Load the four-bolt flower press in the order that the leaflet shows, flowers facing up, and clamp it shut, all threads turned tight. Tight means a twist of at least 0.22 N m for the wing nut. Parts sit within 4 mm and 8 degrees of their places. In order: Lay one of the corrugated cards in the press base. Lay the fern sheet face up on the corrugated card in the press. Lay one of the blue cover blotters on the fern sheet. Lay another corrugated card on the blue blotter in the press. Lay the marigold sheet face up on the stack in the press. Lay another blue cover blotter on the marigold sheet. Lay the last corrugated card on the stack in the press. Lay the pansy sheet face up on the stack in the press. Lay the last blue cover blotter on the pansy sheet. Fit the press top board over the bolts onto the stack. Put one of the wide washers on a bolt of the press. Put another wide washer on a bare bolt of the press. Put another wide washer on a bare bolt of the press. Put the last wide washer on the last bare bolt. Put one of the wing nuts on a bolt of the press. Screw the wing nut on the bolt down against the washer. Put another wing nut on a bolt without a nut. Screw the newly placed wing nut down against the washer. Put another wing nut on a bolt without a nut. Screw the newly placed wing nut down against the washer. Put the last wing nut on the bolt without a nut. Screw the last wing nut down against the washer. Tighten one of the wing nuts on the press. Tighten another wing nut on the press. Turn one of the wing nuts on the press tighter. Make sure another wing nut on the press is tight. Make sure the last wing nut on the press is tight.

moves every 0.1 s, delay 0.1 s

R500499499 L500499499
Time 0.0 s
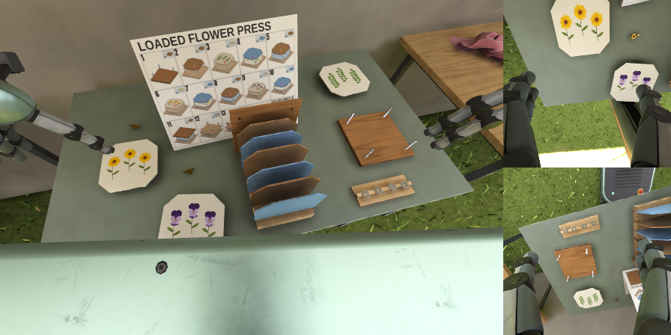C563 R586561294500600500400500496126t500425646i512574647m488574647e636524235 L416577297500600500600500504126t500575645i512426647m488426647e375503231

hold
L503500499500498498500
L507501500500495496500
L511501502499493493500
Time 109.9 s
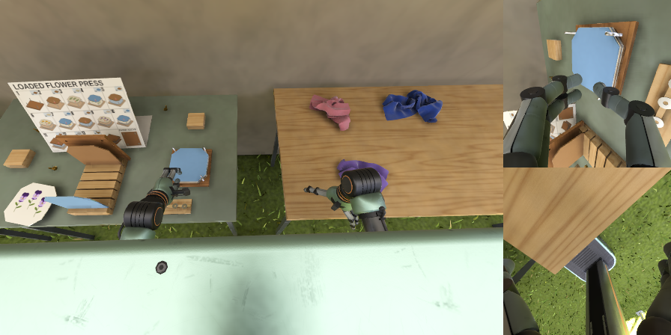C563 R569678299501600500577500436126t500402630i512596633m488596632e580624221 L432668323499567574501574433014t500517646i512486646m488486646e430620201

hold
L478495506496500499500
L456490513493500499500
L446489517493500500500
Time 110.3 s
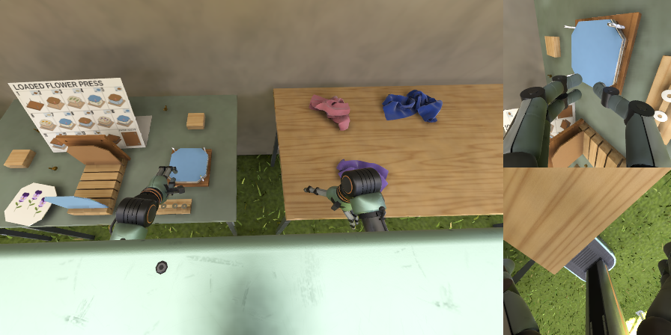C563 R569679299500600500577500436126t500402630i512596633m488596632e579624221 L425666325500569572501572431014t500517646i512486646m488485646e422620203

L445489516492499500500
L444487516492500500500
L444486516492500501500
L442485517492500501500
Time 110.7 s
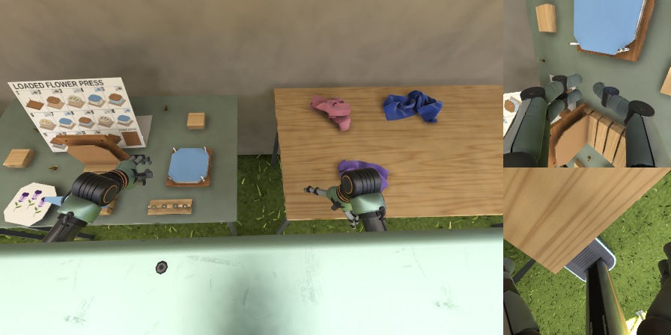C563 R569678299501600500577500436126t500402630i512596633m488596632e581624220 L406663331500577564502564423014t500517646i512486646m488485646e389607216

L442486518492500500500
L442487517492500500500
L441486517491500500500
L441486517491500501500
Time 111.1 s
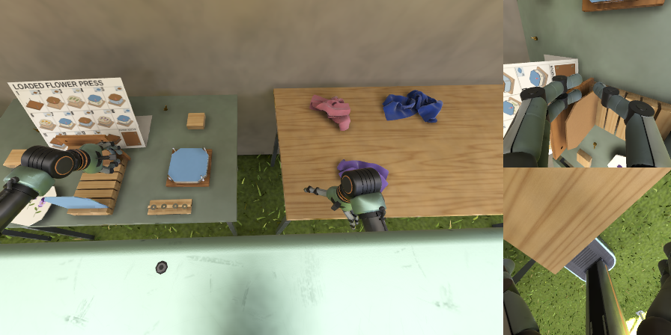C563 R569678299501600500577500436126t500402630i512596633m488596632e580624220 L376657339500585553502553415014t500517646i512486646m488485646e372591229

L442486518492500501500
L445487516492499500500
L449488515492499500500
L457490512494500501500
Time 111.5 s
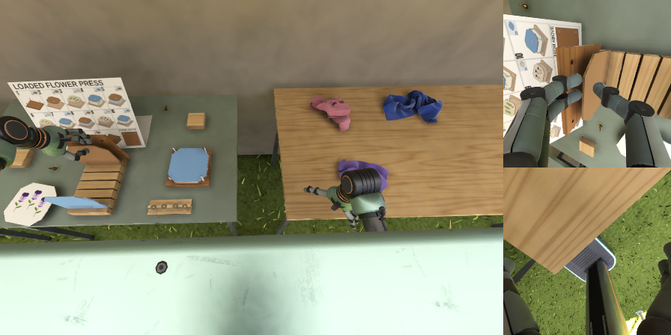C563 R569678299501600500577500436126t500402630i512596633m488596632e580624220 L353652346500590543502543410014t500517646i512486646m488485646e373592244

L477494507496500501500
L493497501
hold
hold
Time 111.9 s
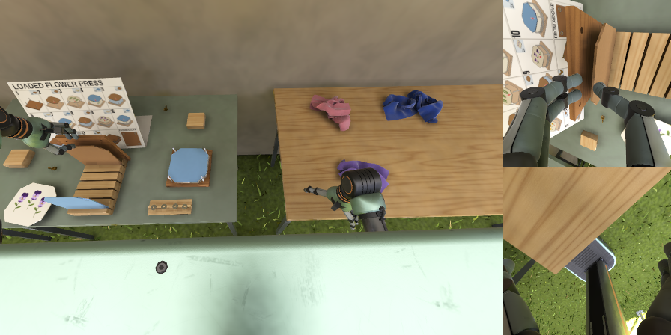C563 R569678299501600500577500436126t500402630i512596633m488596632e580624220 L341649349501593537502537407014t500517646i512486646m488485646e376593256

hold
hold
L502499500
L503498500
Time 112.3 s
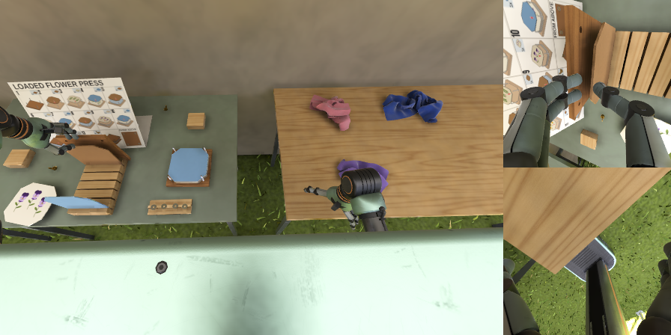C563 R569678299501600500577500436126t500402630i512596633m488596632e580624220 L341649349500593537502537407014t500517646i512486646m488485646e376593256

L502498499
hold
hold
L501501499
L501512501
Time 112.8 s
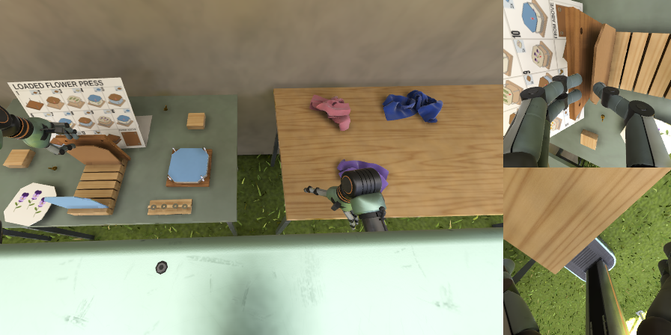C563 R569678299501600500577500436126t500402630i512596633m488596632e580624220 L342649349500593537502537407014t500517646i512486646m488485646e376593256

L502524503501500501500
L502528502
L501524499
L501513498
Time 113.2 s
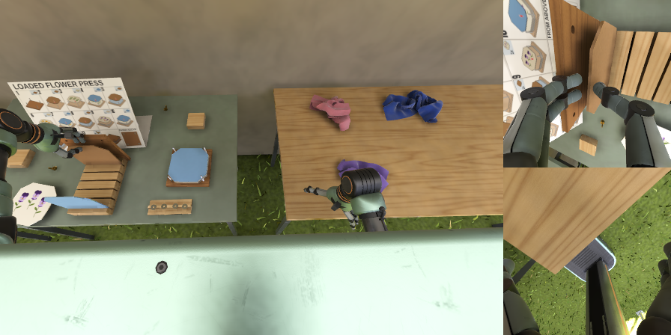C563 R569678299501600500577500436126t500402630i512596633m488596632e580624220 L342658350499593537502537407014t500517646i512486646m488486646e380596258

hold
hold
hold
hold
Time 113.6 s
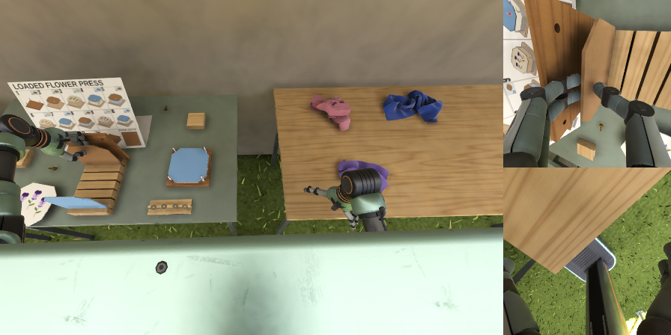C563 R569678299501600500577500436126t500402630i512596633m488596632e580624220 L342662350499593538502538407014t500517646i512486646m488486646e381598259

hold
hold
L500498499
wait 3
Lt500494499i500504500m500504500
hold
